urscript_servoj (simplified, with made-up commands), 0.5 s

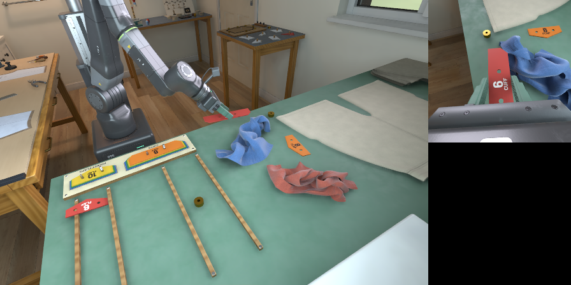R joints -39 28 115 -93 -25 -119, 395 391 861, 15 66 -74, 98 -20 2, 45. Torso joints 324. Base. Camera 1059 56 1302, -73 30 -61, 43 90 -8
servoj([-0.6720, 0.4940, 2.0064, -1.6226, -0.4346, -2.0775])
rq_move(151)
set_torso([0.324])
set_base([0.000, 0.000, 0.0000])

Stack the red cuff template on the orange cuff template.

servoj([-0.7858, 0.3042, 2.0635, -1.4663, -0.1150, -1.7685])
rq_move(169)
set_base([0.000, 0.000, -0.0001])
